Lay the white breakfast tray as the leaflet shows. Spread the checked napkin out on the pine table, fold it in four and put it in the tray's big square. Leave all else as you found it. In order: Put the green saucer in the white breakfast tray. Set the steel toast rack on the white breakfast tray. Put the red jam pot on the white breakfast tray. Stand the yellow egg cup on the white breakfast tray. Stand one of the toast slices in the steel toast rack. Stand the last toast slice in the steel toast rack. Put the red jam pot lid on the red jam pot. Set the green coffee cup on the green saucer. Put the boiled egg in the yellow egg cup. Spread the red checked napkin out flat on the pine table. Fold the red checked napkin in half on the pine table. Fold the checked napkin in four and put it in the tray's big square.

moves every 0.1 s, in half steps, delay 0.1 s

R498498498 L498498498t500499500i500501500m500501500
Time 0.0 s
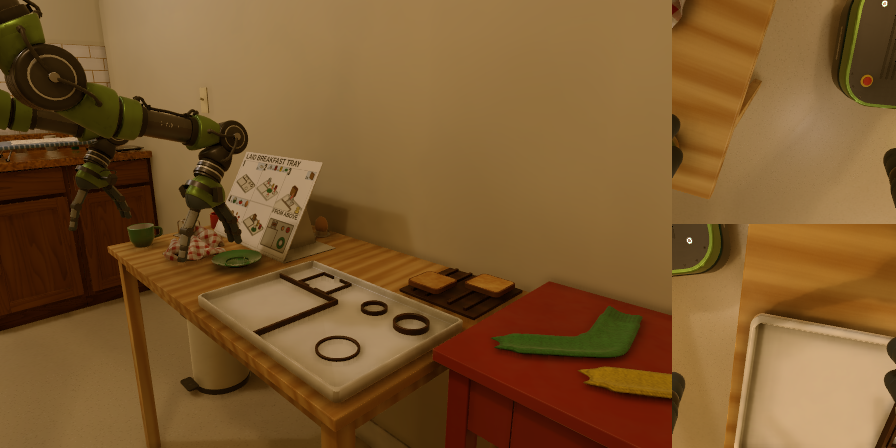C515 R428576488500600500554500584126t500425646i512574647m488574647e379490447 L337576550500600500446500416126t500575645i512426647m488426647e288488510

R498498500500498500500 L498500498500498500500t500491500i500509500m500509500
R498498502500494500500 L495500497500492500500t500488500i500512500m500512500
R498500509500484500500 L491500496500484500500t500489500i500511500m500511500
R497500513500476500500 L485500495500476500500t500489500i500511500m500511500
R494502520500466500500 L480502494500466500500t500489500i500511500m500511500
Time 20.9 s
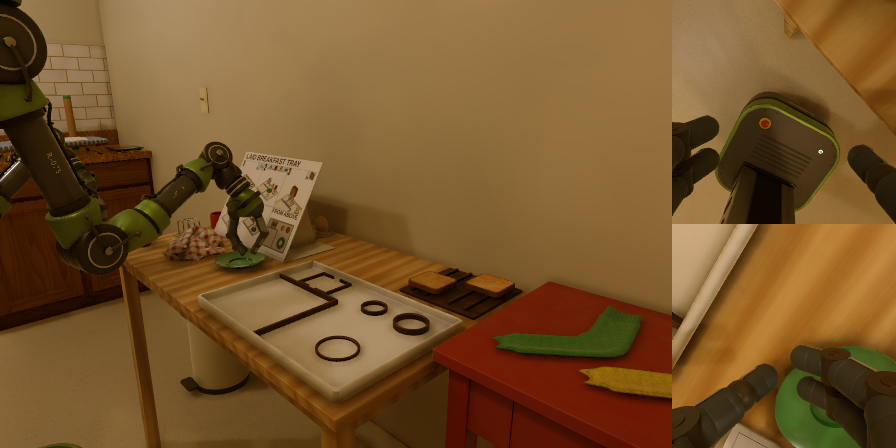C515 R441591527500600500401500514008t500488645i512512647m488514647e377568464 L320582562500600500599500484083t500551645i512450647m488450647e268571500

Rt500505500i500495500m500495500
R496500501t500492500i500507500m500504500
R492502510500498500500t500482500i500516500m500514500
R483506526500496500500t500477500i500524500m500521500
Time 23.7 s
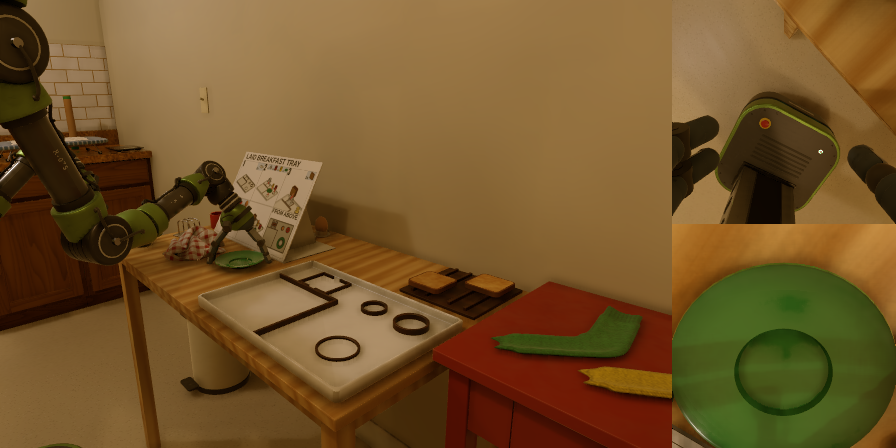C515 R431605547499600500400499505126t500421644i512580643m488580643e376566472 L320582562500600500599500484083t500551645i512450647m488450647e268571500

Rt500500499i500494503m500494503
Ri500495502m500492501
Rt500503501i500501500m500498501
Rt500509504i500498501m500498501
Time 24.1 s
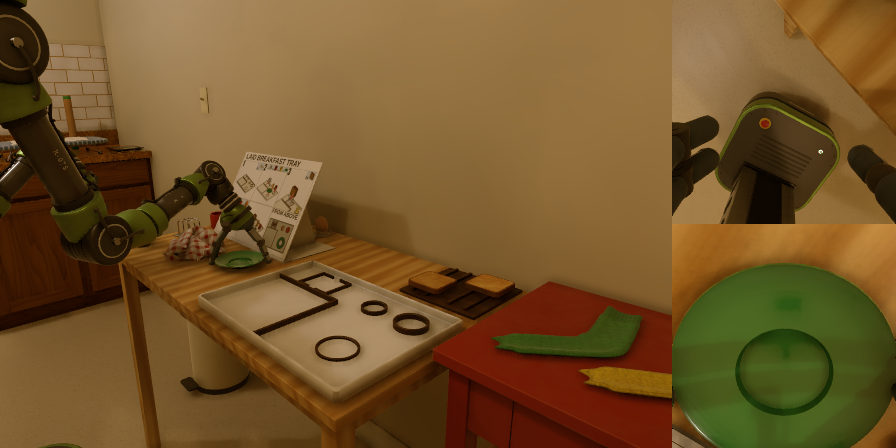C515 R431605547499600500400499505126t500422643i512574646m488573646e376566472 L320582562500600500599500484083t500551645i512450647m488450647e268571500

Rt500513506i500496502m500497502
R498496498i500493502m500492503
R498492498
R498486498t500509503m500491503
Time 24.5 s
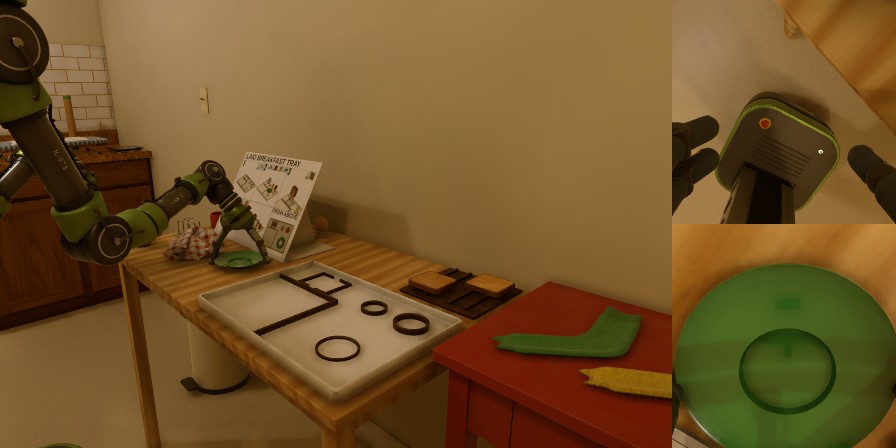C515 R431605547500600500400500505126t500426646i512575646m488575646e376566472 L320582562500600500599500484083t500551645i512450647m488450647e268571500

R500480498
R500474500
R500474498
R500478498t500509502i500493503m500491503
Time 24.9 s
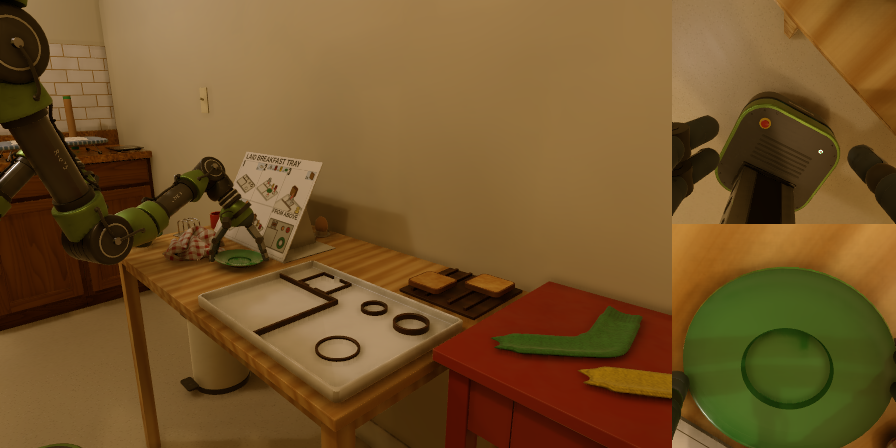C515 R431603547500600500400500505126t500428647i512573646m488574646e376566472 L320582562500600500599500484083t500551645i512450647m488450647e268571500

R500484498m500492502
Rt500505501
Rt500503500i500498501m500497500
Ri500498500m500498500
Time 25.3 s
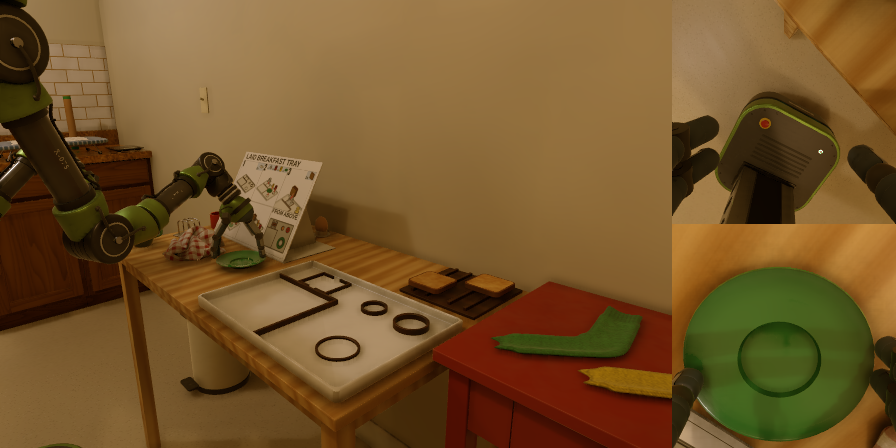C515 R431600547500600500400500505110t500438649i512566649m488564649e377565473 L320582562500600500599500484083t500551645i512450647m488450647e268571500

Rt500502500
Ri500498500m500498500
Rt500492497i500506498m500506498
Rt500496497i500502498m500502498
Ri500501498m500501498
Rt500501499
Rt500503499i500497499m500497499
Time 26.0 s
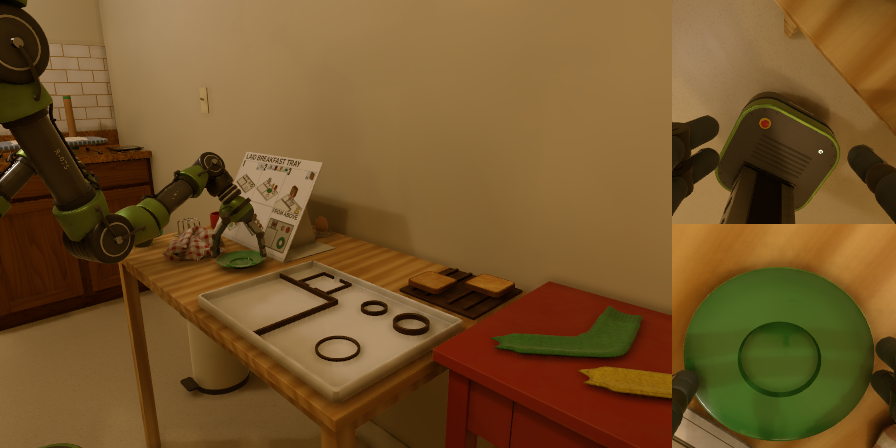C515 R431600547499600500400499505112t500435646i512566647m488564647e377565473 L320582562500600500599500484083t500551645i512450647m488450647e268571500

Rt500504500i500497500m500496500
Rt500504500i500496500m500496500
Rt500505500i500496500m500495500
Ri500496500
Rt500504500i500496500m500495500
Rt500505500i500496500m500495500
Rt500505500i500496500m500495500
Rt500505500i500496500m500495500
Rt500505500i500496500m500495500
Rt500505500i500496500m500495500
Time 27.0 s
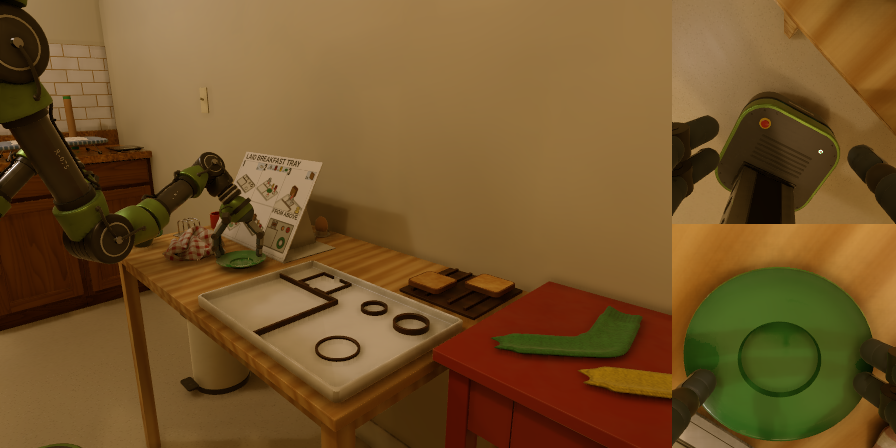C515 R431600547499600500400499505088t500448646i512555647m488551647e377565473 L320582562500600500599500484083t500551645i512450647m488450647e268571500

Rt500505500i500496500m500495500
Rt500505500i500496500m500495500
Rt500505500i500495500m500495500
Rt500505500i500495500m500495500
Rt500505500i500495500m500495500
Rt500505500i500495500m500495500
Rt500505500i500495500m500495500
Rt500505500i500495500m500495500
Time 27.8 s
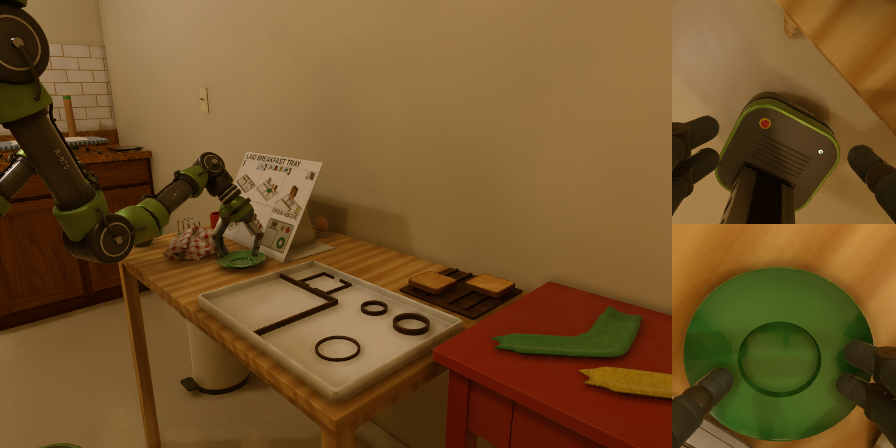C515 R431600547499600500400499505066t500460646i512545647m488540647e377565473 L320582562500600500599500484083t500551645i512450647m488450647e268571500

Rt500505500i500495500m500495500
Rt500505500i500495500m500495500
Rt500505500i500495500m500495500
Rt500505500i500495500m500495500
Rt500505500i500495500m500495500
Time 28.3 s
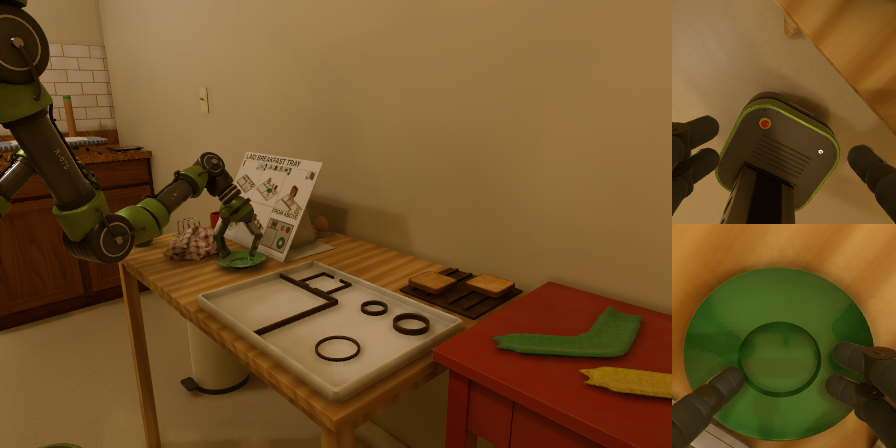C515 R431600547499600500400499505053t500466646i512539647m488534647e377565473 L320582562500600500599500484083t500551645i512450647m488450647e268571500

Rt500505500i500495500m500495500
Rt500505500i500495500m500495500
Rt500505500i500495500m500495500
Rt500505500i500495500m500495500
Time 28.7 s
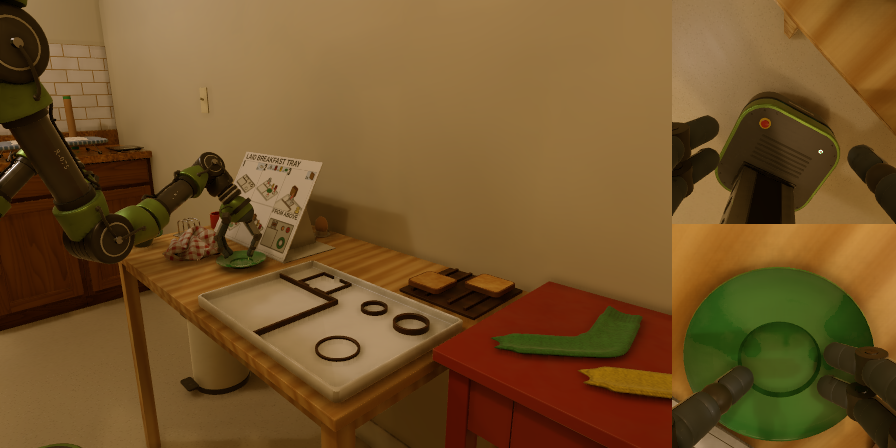C515 R431600547499600500400499505041t500472646i512533647m488528647e377565473 L320582562500600500599500484083t500551645i512450647m488450647e268571500

Rt500502500i500496500m500499500
R500496498t500488500i500506500m500511500
R502494500t500478500i500515500m500520500
R502492502t500472500i500523500m500526500
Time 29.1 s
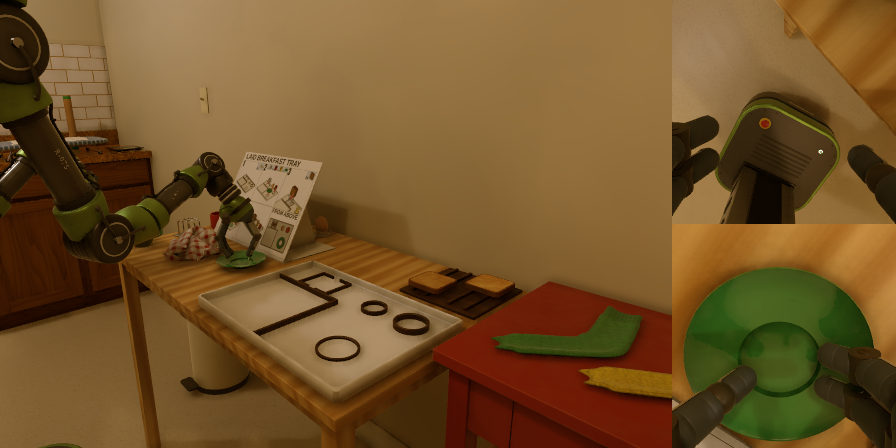C515 R431599547499600500400499505044t500470646i512532647m488530647e377565473 L320582562500600500599500484083t500551645i512450647m488450647e268571500

R504492501t500472500i500527500m500528500
Rt500476500i500528499m500524500
Rt500473497i500524498m500524498
Rt500473491i500527491m500528491
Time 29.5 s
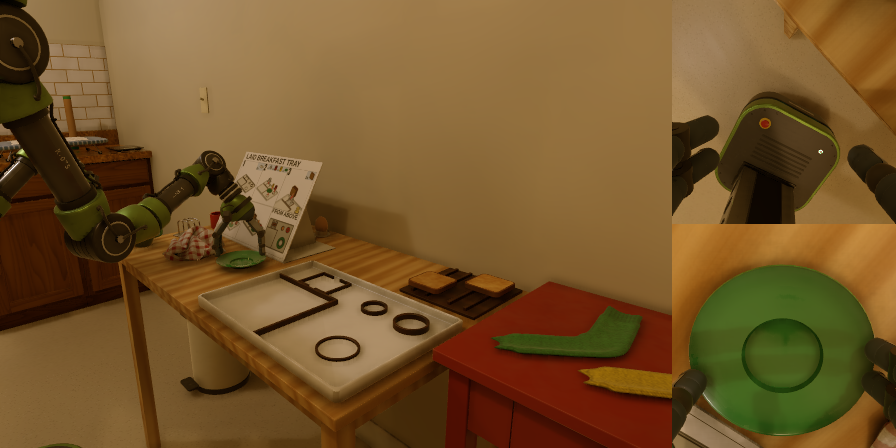C515 R431599547499600500400499505110t500436646i512564647m488562647e377565473 L320582562500600500599500484083t500551645i512450647m488450647e268571500

Rt500479491i500520491m500522491
hold
Rt500495497m500506496
hold
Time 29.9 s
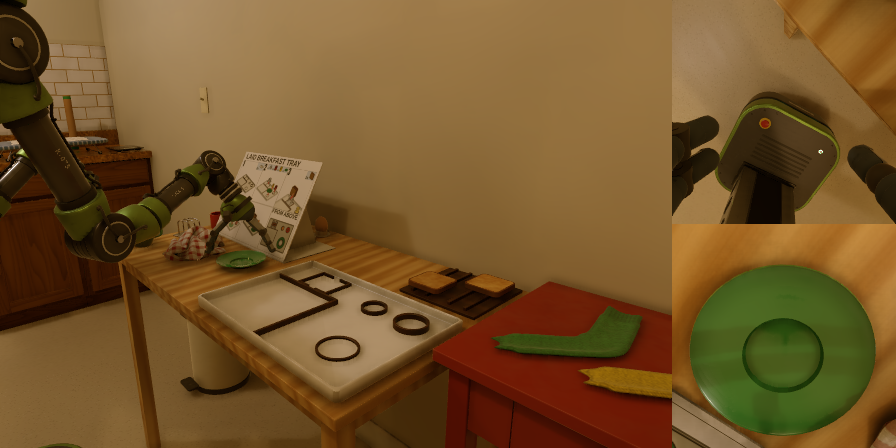C515 R431598547499600500400499505126t500413638i512586639m488585640e377565473 L320582562500600500599500484083t500551645i512450647m488450647e268571500

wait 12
R500502498502498498500
R500508498
R500516498
R498524498
